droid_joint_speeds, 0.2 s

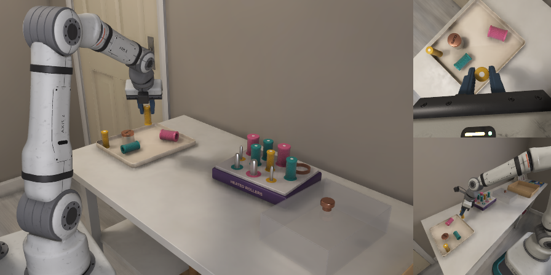R joints -36 9 109 19 37 145, 476 350 178, 25 41 -88, 85 -52 -1, 24. Torso joints 333. Camera -99 -916 676, 49 77 -40, 84 -54 -1

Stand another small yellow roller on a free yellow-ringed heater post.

[0.51, 0.01, -0.02, -0.04, 0.00, 0.03, 0.83, 0.000]
